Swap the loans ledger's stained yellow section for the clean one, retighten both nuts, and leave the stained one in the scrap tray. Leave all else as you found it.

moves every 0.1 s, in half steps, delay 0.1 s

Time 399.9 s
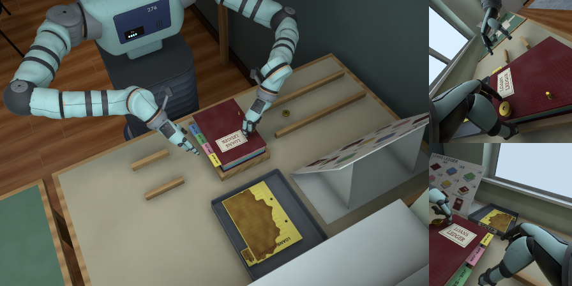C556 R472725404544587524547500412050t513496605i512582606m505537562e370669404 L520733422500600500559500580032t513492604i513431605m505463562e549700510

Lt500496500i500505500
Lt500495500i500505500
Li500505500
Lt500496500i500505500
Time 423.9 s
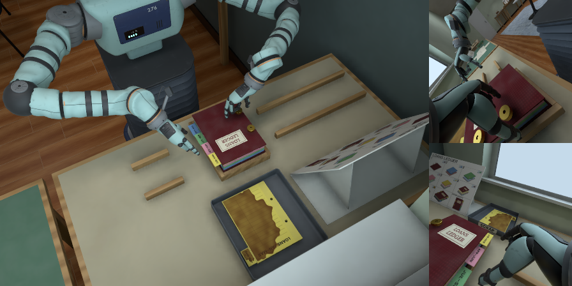C556 R472725404544587524547500412050t513496605i512582606m505537562e370670404 L508733440499600500584501554046t513501605i513421606m505464562e553697519

L522496501
L530496502500500498500
L534498506
L525498513
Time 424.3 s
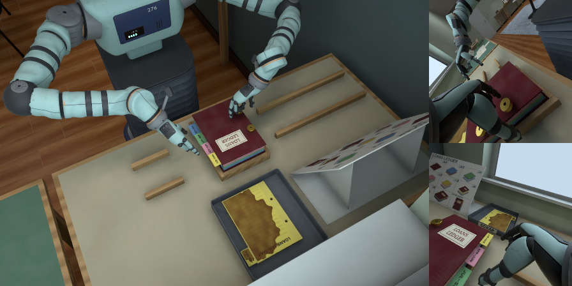C556 R472725404544587524547500412050t513496605i512582606m505537562e370670404 L514732440500600500584500554046t513501605i513421606m505464562e553695521

L511496517
L501496522
L497498524
L495498526
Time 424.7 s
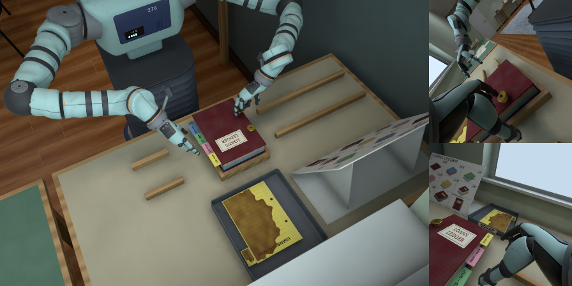C556 R472725404544587524547500412050t513496605i512582606m505537562e370670404 L516733443500600500584500554049t513501605i511416604m505464562e554694525

L495496526i503508502
L503496526i503511503
L511498523i502512502
L517498513i500513502
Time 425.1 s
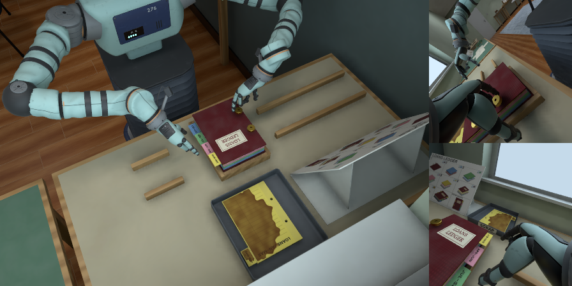C556 R472725404544586524547500412050t513496605i512582606m505537562e370669404 L516732448500600500584500554049t513501605i514415604m505464562e555693530

L518498503i499511501
L516498491
L511498483i499499500
L507496480i499495500
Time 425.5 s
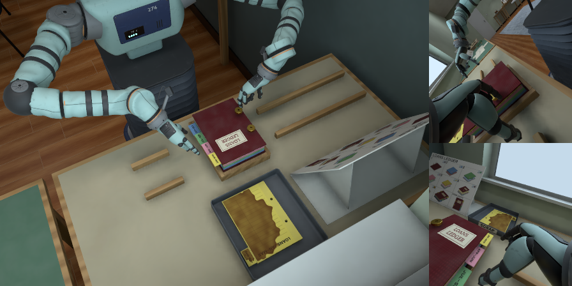C556 R473725404544587524547500412050t513496605i512582606m505537562e370670404 L520733448500600500584500554043t513501605i514428606m505464562e555693529

L503496478i498492499
L493496476i498490499
L483496479i498489498
L475498487i499487498
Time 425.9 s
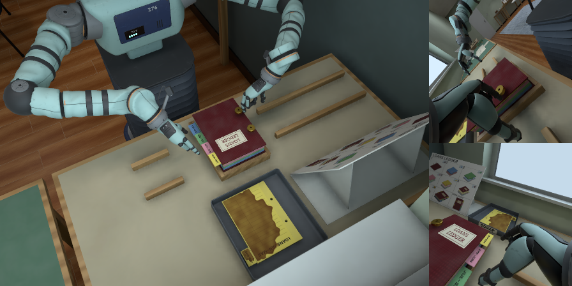C556 R473725404544587524547500412050t513496605i512582606m505537562e370670404 L521733443500600500584500554043t513501605i512427606m505464562e554694524

L472498501i500488498
L479496515i501492498
L489496523i502497499
L495498524i502500500
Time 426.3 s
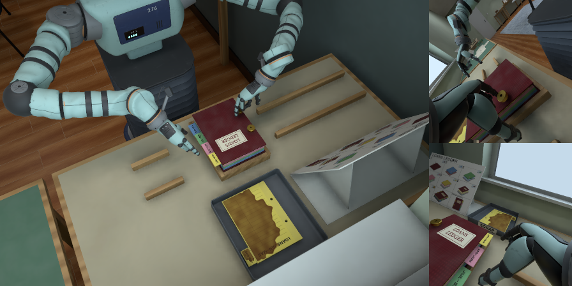C556 R472725404544587524547500412050t513496605i512582606m505537562e370669404 L516733444500600500584500554050t513501605i511413604m505464562e554694525

L495498522i502504501
L501498522i502508502
L507498520i501510503
L513496511i500510503
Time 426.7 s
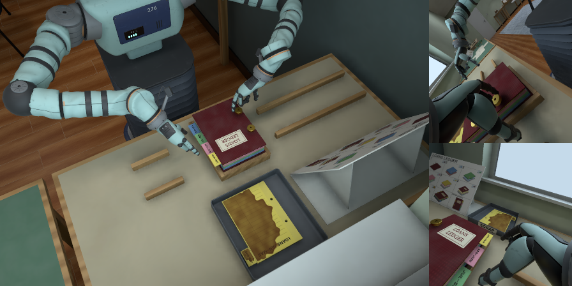C556 R472725404544587524547500412050t513496605i512582606m505537562e370670404 L516733448500600500584500554050t513501605i514412603m505464562e555693529

L518498505i499511503
L520498493i498511502
L517498483i497510501
L515500475i495509500
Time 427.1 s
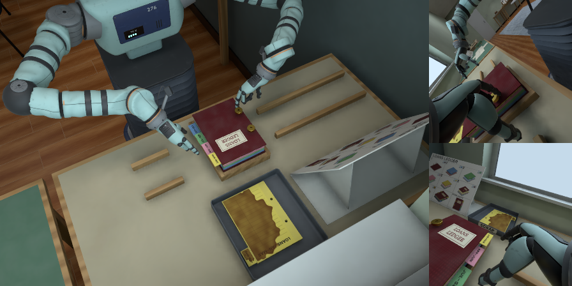C556 R472725404544587523547500412050t513496605i512582606m505537562e370670404 L519732449500600500585500553046t513501605i518420606m505464562e555693529

L511500471
L497498474i496498500
L483496479i497494500
L476496491i498492499
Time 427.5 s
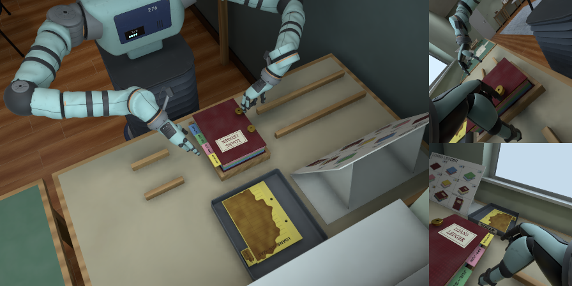C556 R473725404544587524547500412050t513496605i512582606m505537562e370670404 L521733443500600500584500554041t513501605i512430606m505464562e554694524

L472496503i500490499
L477496513i501489498
L483498523i502490498
L488496531i503496499
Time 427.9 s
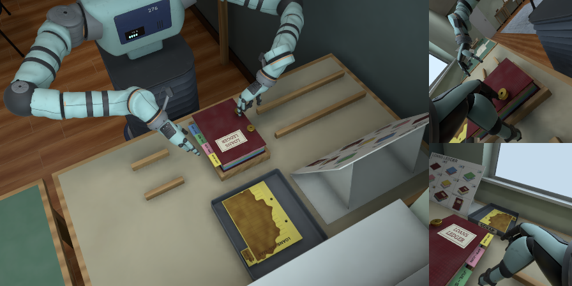C556 R473726403544587524547500412050t513496605i512582606m505537562e370669404 L517733443500600500584500555048t513501605i509417604m505464562e555694525

L492494530i504503501
L501496526i505507503
L509498520i503510503
L516498509i501510503
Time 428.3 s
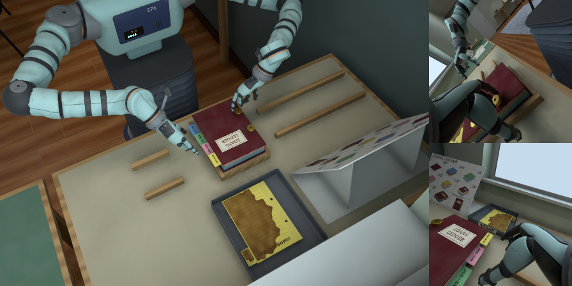C556 R472725404544587523547500412050t513496605i512582606m505537562e370670404 L516733448501600500584500554050t513501605i514413604m505464562e555693529

L518498501i499509502
L516498493i499508502
L515498485
L511498477i498503500
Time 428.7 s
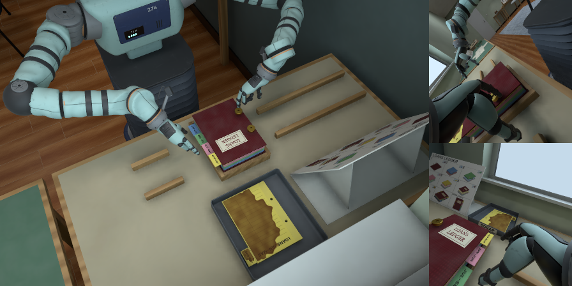C556 R472725404544587524547500412050t513496605i512582606m505537562e370670404 L519733448500600500584500554045t513501605i517424607m505464562e555693529

L507498474i497499499
L495498474i497495499
L483496479i497492499
L475496489i497489498
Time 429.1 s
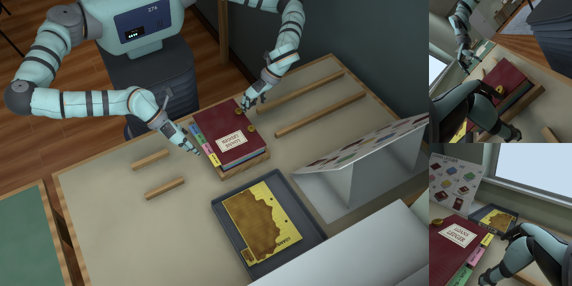C556 R473725404544587524547500412050t513496605i512582606m505537562e370670404 L521733443500600500584500554041t513501605i514430607m505464562e554694524

L472498501i498488498
L475496513i499487498
L483496523i501489498
L489496529i503496499
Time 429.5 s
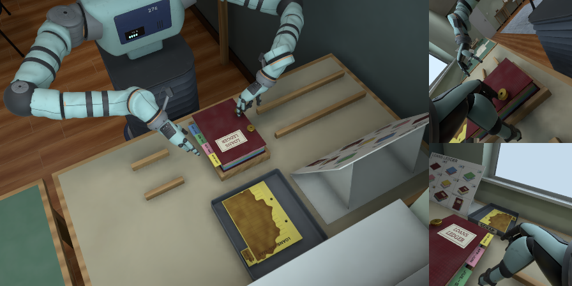C556 R473725403544587524547500412050t513496605i512582606m505537562e370669404 L517733443500600500584500555048t513501605i509416604m505464562e555694525

L493496528i504502501
L501498524i504507502
L509498520i503510503
L515498511i502512503
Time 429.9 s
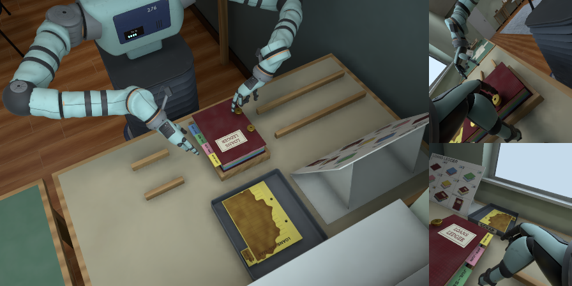C556 R472725404544587524547500412050t513496605i512582606m505537562e370670404 L516733448500600500584500554051t513501605i513410603m505464562e555693529

L518498503i500512503
L518498495i499512502
L517500485i498511502
L515500477
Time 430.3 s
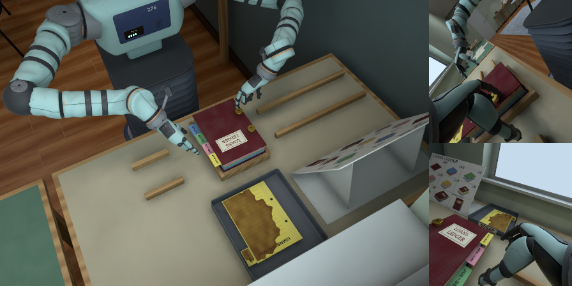C556 R472725404544587523547500412050t513496605i512582606m505537562e370670404 L519733449500600500585500553046t513501605i518420605m505464562e555693529

L509500472i495504500
L495498474i496498500
L483496479i496494499
L471496481i496491499
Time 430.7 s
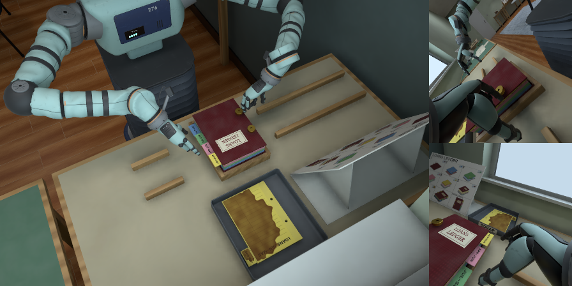C556 R473725404544587524547500412050t513496605i512582606m505537562e370670404 L521733443500600500584500554041t513501605i513432607m505464562e554694524

L463496486i497488498
L458496494i499487498
L458496502i501492499
L468498504i502499500
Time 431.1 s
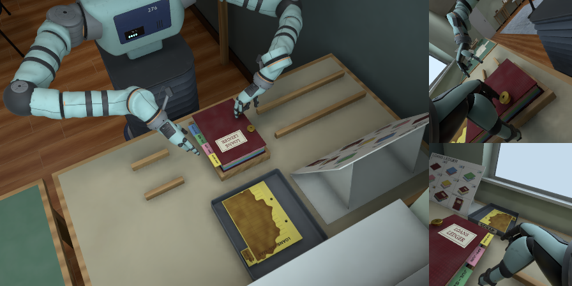C556 R472725404544587524547500412050t513496605i512582606m505537562e370670404 L513733440500600500584500554047t513501605i510419605m505464562e553695520

L478498501i502502501
L486496499
L494496500i501501500
hold
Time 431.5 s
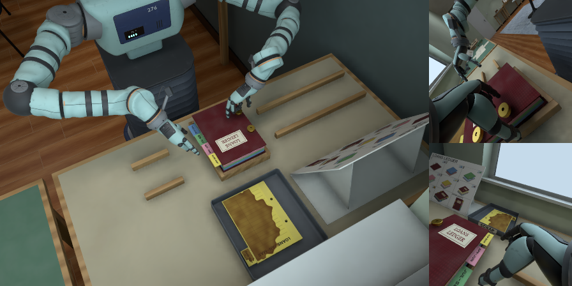C556 R472725404544587524547500412050t513496605i512582606m505537562e370670404 L509733440500600500584500554047t513501605i512420605m505464562e553696519

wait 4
L498498502
hold
L500498502
hold
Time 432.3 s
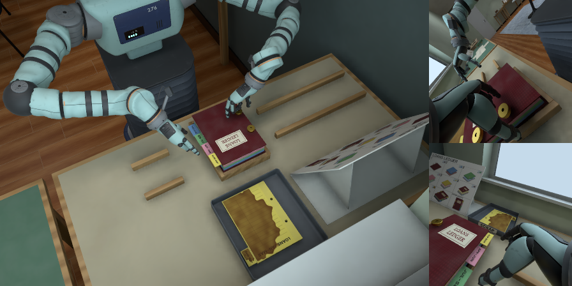C556 R472725404544587524547500412050t513496605i512582606m505537562e370670404 L509733440500600500584500554046t513501605i513420605m505464562e553696520

hold
L510496497
L522494495
L530496498
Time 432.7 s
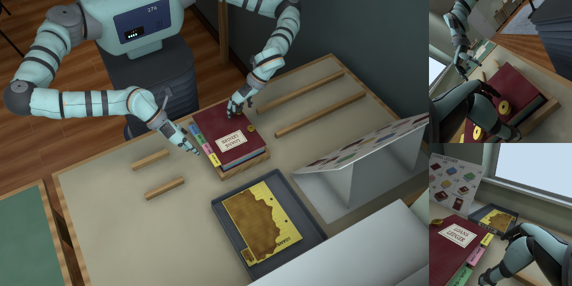C556 R472725404544587524547500412050t513496605i512582606m505537562e370670404 L512733440500600500584500554046t513501605i513420605m505464562e553696520

L530496504
L521498513500500500500
L509498520
L501496522
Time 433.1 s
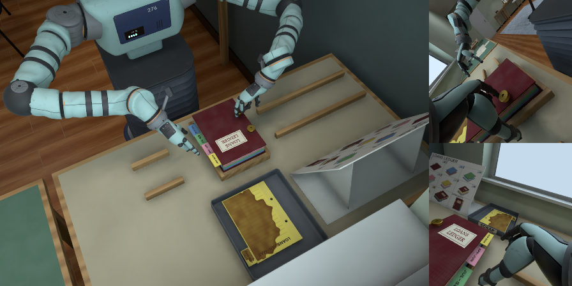C556 R472725404544587524547500412050t513496605i512582606m505537562e370670404 L517733442500600500584500554048t513501605i512418604m505464562e554695523

L497496524
L497498526i502505502
L495498528i504509503
L501496526i504513504
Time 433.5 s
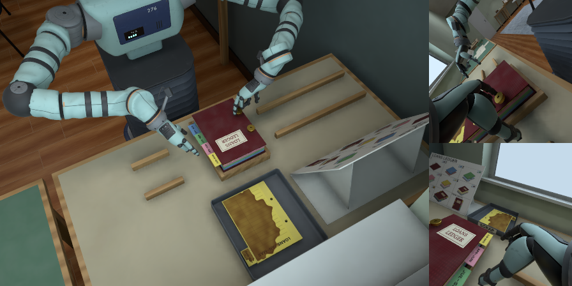C556 R472725404544586524547500412050t513496605i512582606m505537562e370669404 L516733446500600500584500554051t513501605i511410603m505464562e555694527

L511498521i503516504
L519498513i501517503
L522500501i499515502
L519500489i499509500
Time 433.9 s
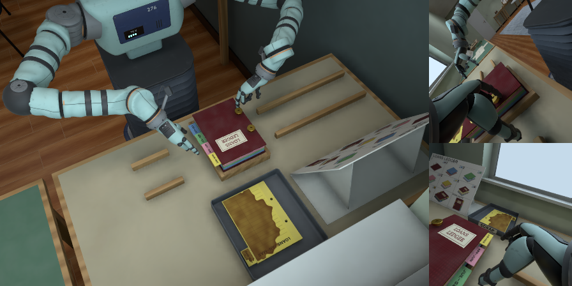C556 R472725404544587524547500412050t513496605i512582606m505537562e370670404 L519733449500600500584500554043t513501605i515426606m505464562e555693530

L511498483i498498499
L505496480i498493499
L501496478i498492499
L493496478i499492499
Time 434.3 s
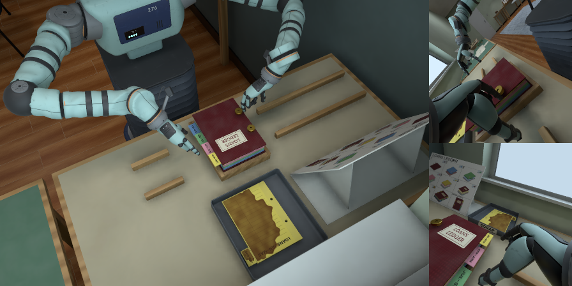C556 R473725404544587524547500412050t513496605i512582606m505537562e370670404 L522733444500600500584500554043t513501605i513426606m505464562e555694526

L483496481i499492499
L476496491i500491499
L474496505
L483496517
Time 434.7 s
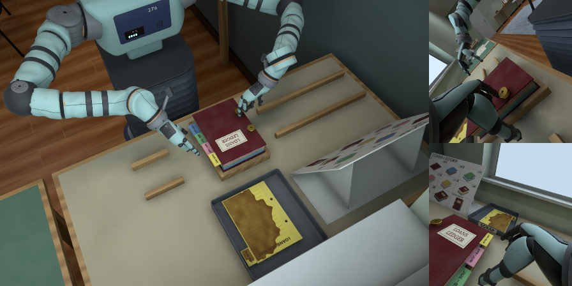C556 R473725404544587524547500412050t513496605i512582606m505537562e370670404 L518733442500600500584500554048t513501605i512417605m505464562e554694523

L493496524
L495498524i502503501
L495498524i503507502
L503496524i503510503
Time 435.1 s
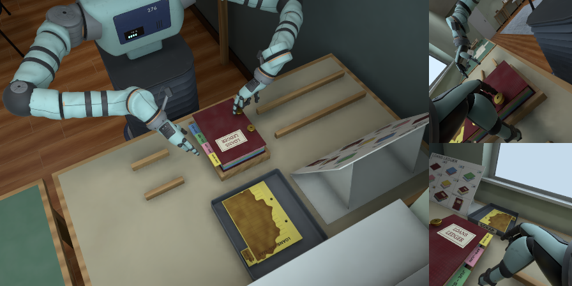C556 R472725404544587524547500412050t513496605i512582606m505537562e370670404 L516733446500600500584500554051t513501605i512411603m505464562e555694527

L511498521i502512503
L519498511i500514503
L522498501i499514502
L520498491i497512501
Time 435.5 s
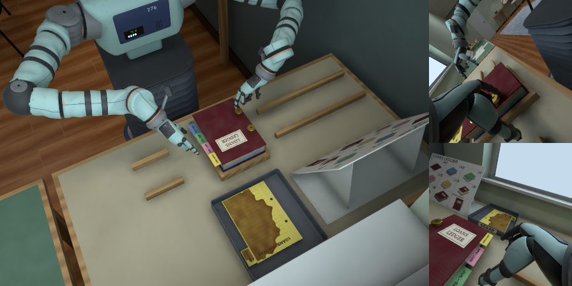C556 R472725404544587523547500412050t513496605i512582606m505537562e370670404 L519733449500600500585500553047t513501605i517419606m505464562e555693530

L517500481
L511500475i496502500
L503496476i498496500
L491494480i499494500
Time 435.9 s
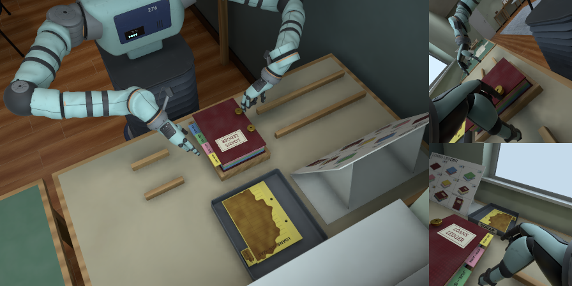C556 R473725404544587524547500412050t513496605i512582606m505537562e370670404 L522733444500600501584500554043t513501605i513426606m505464562e555694526

L483494483i500494499
L473496485i500494499
L465498488i501494499
L462498496i501496499
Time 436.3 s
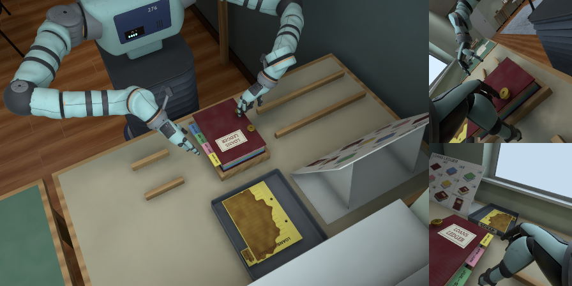C556 R473725404544587524547500412050t513496605i512582606m505537562e370670404 L516733440500600500584500554047t513501605i512420605m505464562e554695521

L462496502i501500500
L470496504i500501500
L480498501
L488496499
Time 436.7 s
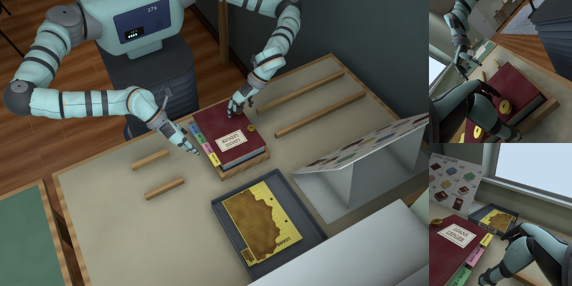C556 R472725404544587524547500412050t513496605i512582606m505537562e370670404 L510733440500600500584500554047t513501605i513420605m505464562e553696520

L494496500
hold
hold
L500498502500480500500t500499499i500504500
L500498502500460500500t500497499i500506500
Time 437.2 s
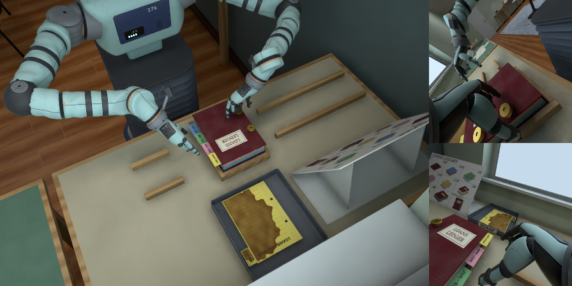C556 R472725404544587524547500412050t513496605i512582606m505537562e370670404 L510733440500600500583500556046t513501605i513420605m505464562e553695520

L500498504498454500500t500496500i500506500
L500500504498458500500t500494500i500506500
L500498502500474500500t500494500i500506500
Li500506500
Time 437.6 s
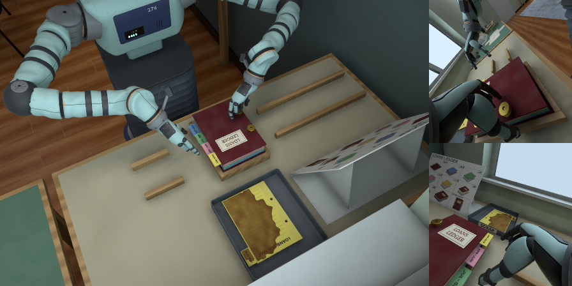C556 R472725404544587524547500412050t513496605i512582606m505537562e370670404 L510734440500600500561500579037t513496604i513428605m505464562e555694525

Lt500496500i500506500
Lt500496500i500505500
Lt500496500i500505500
Lt500496500i500505500
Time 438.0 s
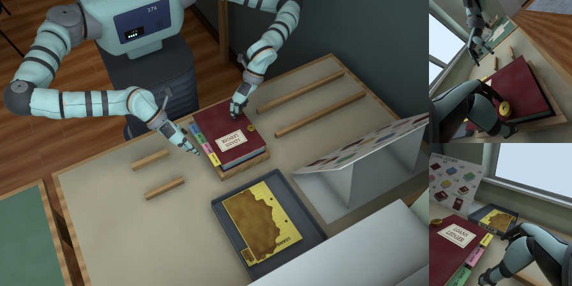C556 R472725404544587524547500412050t513496605i512582606m505537562e370670404 L510733440500600500560500580029t513491604i513435605m505464562e555694525

Lt500496500i500504500
Lt500495500i500504500
Li500504500
Lt500496500i500504500
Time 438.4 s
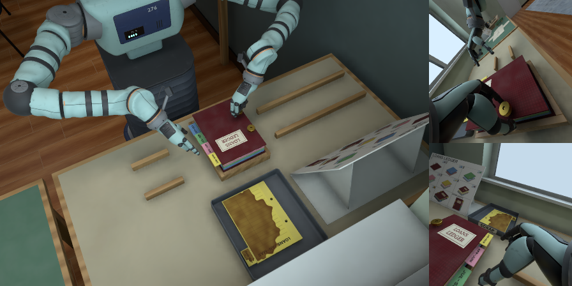C556 R472725404544587524547500412050t513496605i512582606m505537562e370670404 L510733440500600500560500580021t513486604i513440605m505464562e555694525

Lt500496500i500504500
Lt500496500i500499500
Lt500496500
Lt500496500
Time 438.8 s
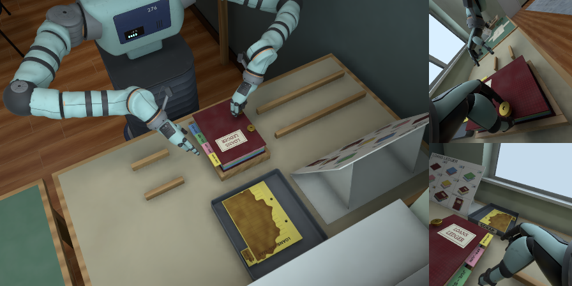C556 R472725404544587524547500412050t513496605i512582606m505537562e370670404 L510733440500600500560500580017t513482604i513441605m505464562e555694525

Lt500496500
Lt500496500
Lt500496500
Lt500496500
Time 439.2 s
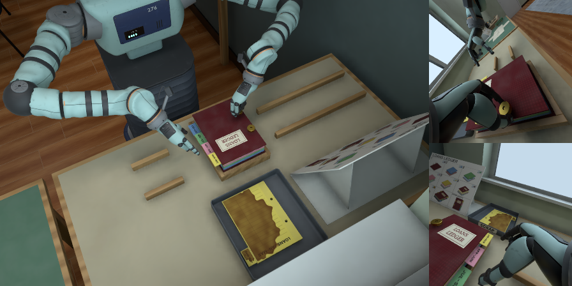C556 R472725404544587524547500412050t513496605i512582606m505537562e370670404 L510733440500600500560500580011t513476605i513440605m505464562e555694525

Lt500496499i500505499
Lt501484495i502517496m500500498
Lt503473488i504527489m500500497
Lt503470486i504530487
Lt503469486i505530487m500500497
L498496500500504500500
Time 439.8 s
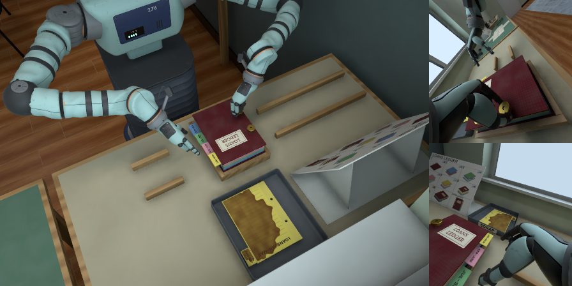C556 R472725404544587524547500412050t513496605i512582606m505537562e370670404 L510734440500600500560500580008t513474604i513443605m505464559e555694525

L498496500500522500500m500500497
L498496502500540500500t504469485
L498498502500548500500
L498498502500552500500m500500498
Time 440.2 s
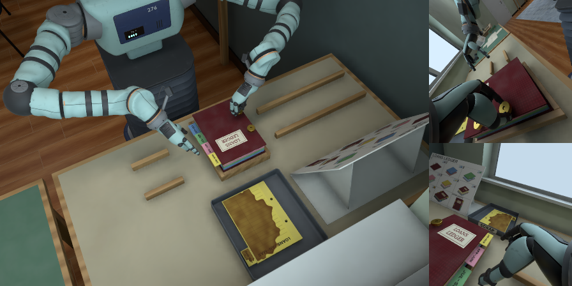C556 R472725404544587524547500412050t513496605i512582606m505537562e370670404 L510734440500600500575500566008t513474604i513443605m505464556e554695521

L496496502500552500500
L498496502500548500500
L498496502500528500500i505530486m500499498
hold
